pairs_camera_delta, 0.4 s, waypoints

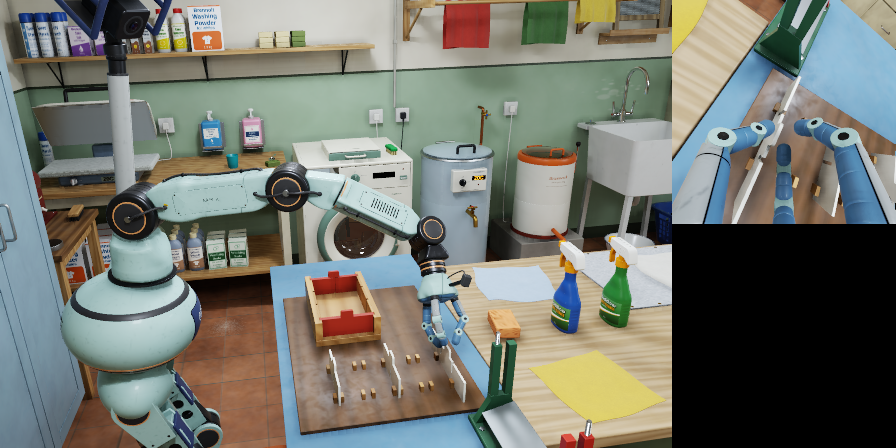R 247 261 1227, 12 94 -32, -99 7 -14, 26, tips 0 -21 147, 19 11 146, -18 10 147. Base. Camera 787, -3 -93 -36

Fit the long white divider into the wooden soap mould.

position x=+1 y=+17 z=+7 rotation rx=-0.1 ry=-0.5 rz=-0.1 grip=-14 thumb thumb_x=+0 thumb_y=+8 thumb_z=+0 index index_x=-6 index_y=-4 index_z=+0 middle middle_x=+7 middle_y=-4 middle_z=+0 | base forward=+0 left=+0 turn_left=+0.0
